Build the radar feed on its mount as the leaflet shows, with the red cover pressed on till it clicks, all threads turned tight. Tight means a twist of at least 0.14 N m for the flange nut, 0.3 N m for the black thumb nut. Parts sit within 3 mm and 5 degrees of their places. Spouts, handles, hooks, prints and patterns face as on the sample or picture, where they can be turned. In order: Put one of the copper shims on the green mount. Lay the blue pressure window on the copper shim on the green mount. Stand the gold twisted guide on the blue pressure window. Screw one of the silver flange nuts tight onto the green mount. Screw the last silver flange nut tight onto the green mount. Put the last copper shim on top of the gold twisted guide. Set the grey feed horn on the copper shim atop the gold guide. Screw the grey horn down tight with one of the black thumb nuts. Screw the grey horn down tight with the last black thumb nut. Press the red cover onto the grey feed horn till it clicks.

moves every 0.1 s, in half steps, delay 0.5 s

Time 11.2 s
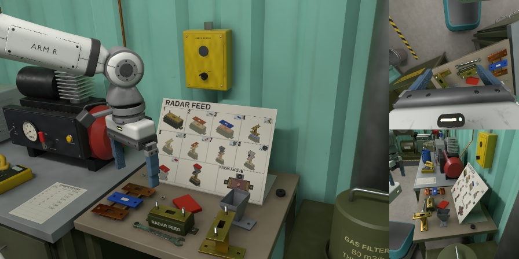C523 R464590405499600499429500570110e382505370

hold
R494502508500506500500
R485506524500514500460
R471524546500526500460
R456552565500540500460
R450570577502548501460
R448576581502550501466
R446576580502550501500
R445576582502550501500
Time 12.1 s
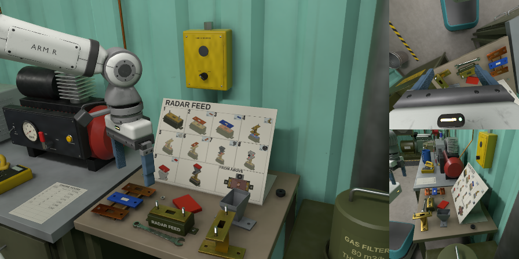C523 R462591408500600499434500575097e382505370

R445574582502550501500
R447576583502550501500
R447576583502550501500
R447576583503550499500
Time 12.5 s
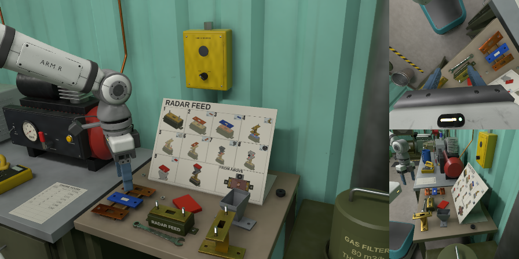C523 R451605424500600499464501593061e385505373

R449576579503548499500
R448574576502548501500
R461568561502538501500
R478562536502522501500
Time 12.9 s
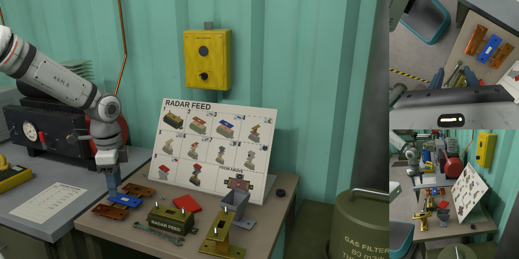C523 R440622441500600499500501600049e391507383

R492542514
R497518505
hold
hold
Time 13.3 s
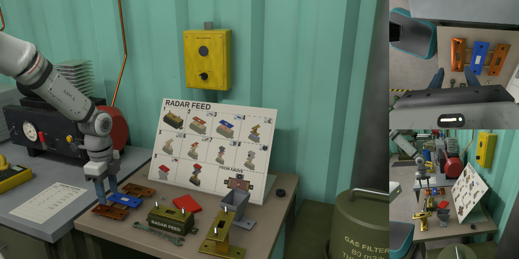C523 R429637458500600499534501594049e396511399

R501502498500502500500
R503516499
R504528497
R503532499
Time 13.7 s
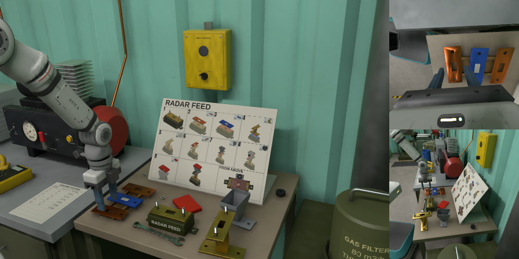C523 R427645461500600500540500592049e399515407

R501526498
R500516500
hold
hold
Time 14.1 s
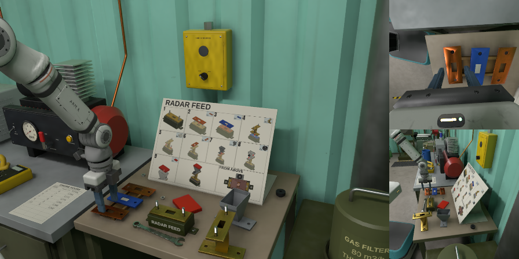C523 R427647461500600500541500591049e399515408

R500498500500500500483
hold
hold
hold
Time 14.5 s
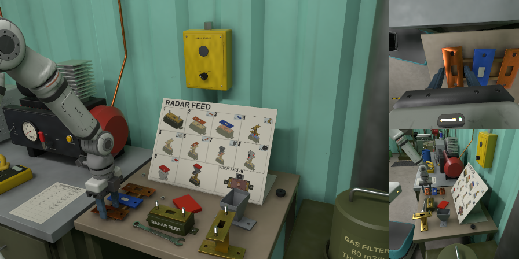C523 R427652461500600500541500591049e401518412

R501496498
R503478495
R509458487
R528448465500502500500
R549452442
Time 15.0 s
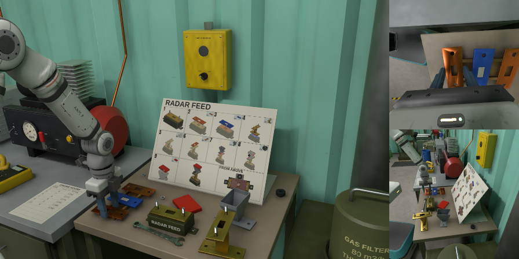C523 R427651461500600500541500591043e401518412

R566460431500502500500
R575466431
R589470448498502499500
R601472468498504499500
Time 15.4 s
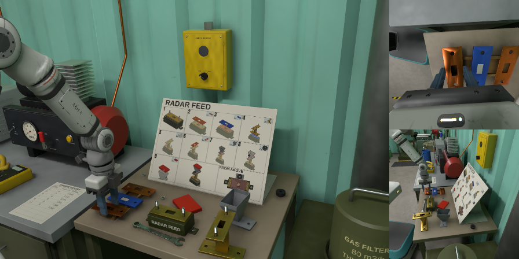C523 R428647459500600500541500591043e400516408

R607478487
R608478501
R608478506499502497500
R601482506
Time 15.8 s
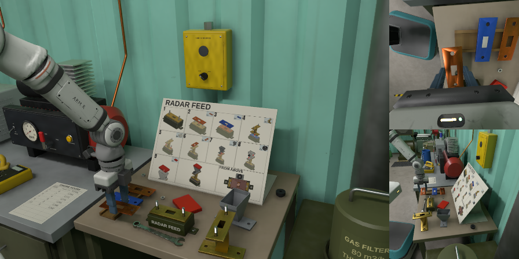C523 R441638446499600501542500591043e401512396

R572498505
R542512502
R515512501
R504504500
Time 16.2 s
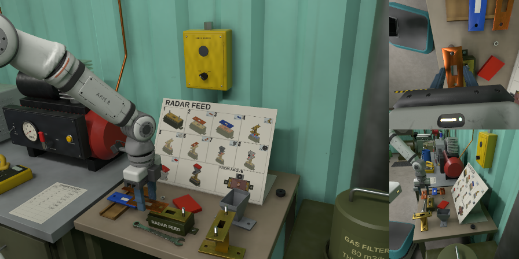C523 R463633442499600500544500590043e410514396

hold
hold
R485506508502500501500
R471514512
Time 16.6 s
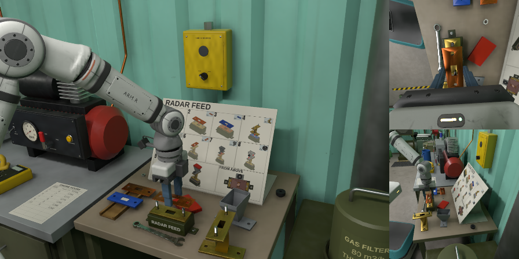C523 R479632443500600500545500589043e419518398

R474518511502498501500
R486518504
R497520501
R500522500
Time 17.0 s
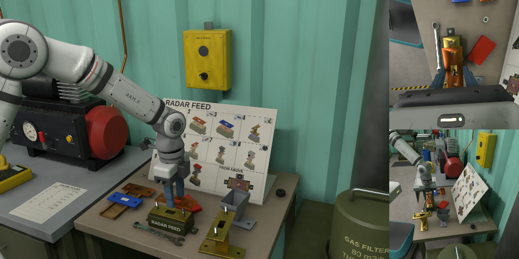C523 R479633443500600500545500589043e419519399

R500528500
R500530500
R500520500
hold
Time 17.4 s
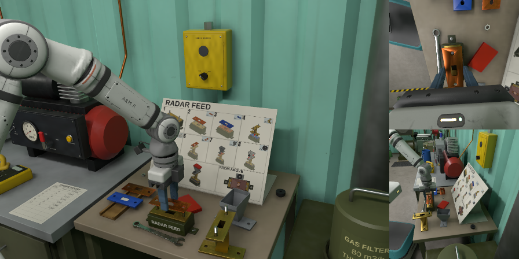C523 R475637445499600501544499590043e419519400

hold
R498500499499500502510
R498500499499500502506
R500500500
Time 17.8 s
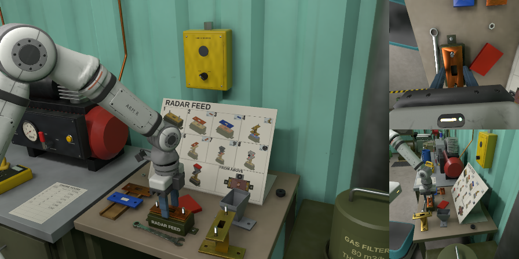C523 R475643445499600501544499590043e421521402

hold
R496490503
R493470505
R474462518
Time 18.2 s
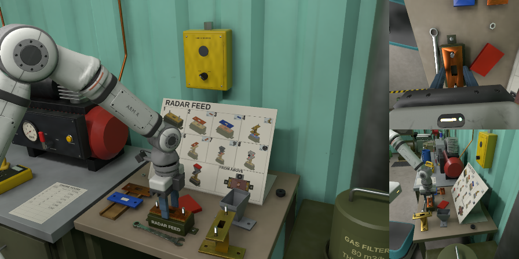C523 R475643445499600501544500590045e422521402

R448470538501502498500
R424486557500504500505
R415498566
R412506567500502500500
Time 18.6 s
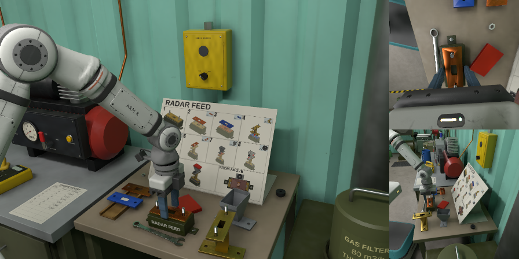C523 R474641446499600501544500590049e421521402

R410506567500504500500
R411506566
R416510564500502500500
R434518551500502500500
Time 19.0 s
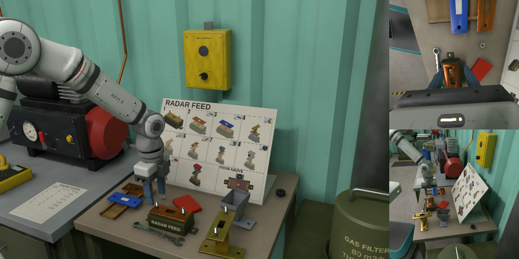C523 R463636455499600501546500589049e414518403

R459530530
R484528512
R496516503
hold
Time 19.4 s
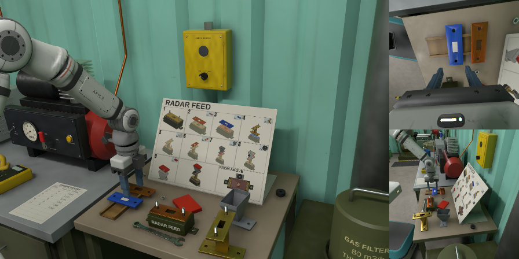C523 R444638469500600500547500588054e406518409

hold
R500498500
hold
hold
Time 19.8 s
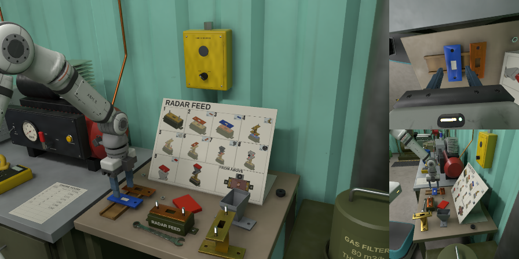C523 R436643475500600500548500588054e404520415

R500498500
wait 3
R500518500
R500534500500502500500
R500540500
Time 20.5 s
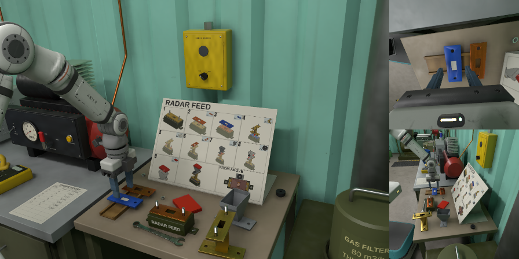C523 R436643475500600500548500588054e404520415

R500532500
R500518500
hold
hold
R498498499500500500478
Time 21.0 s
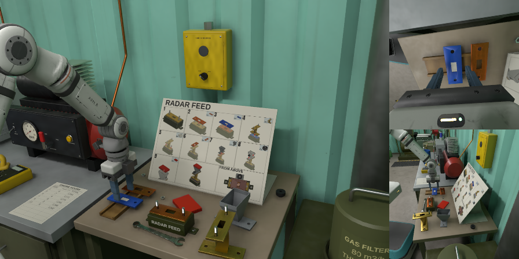C523 R436647475500600500548500587054e405522417

hold
hold
hold
R500496500
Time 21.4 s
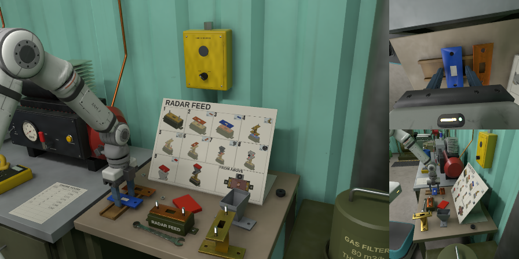C523 R436651475500600500549500587054e406523420

R500474500
R504446497
R513424489
R527418478500498500500
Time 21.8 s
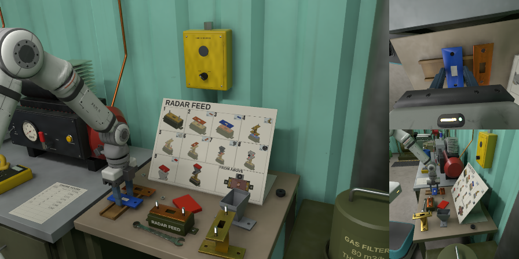C523 R436651475500600500549500587043e406523419

R552434462
R574458446500498500500
R586480437
R588490436498498499500
